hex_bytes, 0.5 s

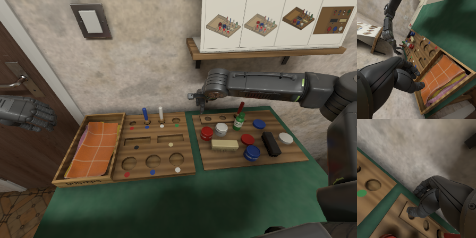R 92 404 459, 0 100 0, -11 0 99, 36, tips 13 15 104, 18 64 106, 4 63 105, -11 64 102, -24 66 92. L -373 296 253, -4 96 28, -99 -1 -11, 19, tips 16 -28 105, 18 -60 105, 3 -60 105, -10 -61 102, -23 -62 92. Base. Head -12 46. Camera 1297, 0 72 69, 100 0 0

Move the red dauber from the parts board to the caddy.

3797F68048017E981B908800800800800800800800800800800800800800800800800800800800800800C59800800800800800800800800800800800800800800800800800800800800
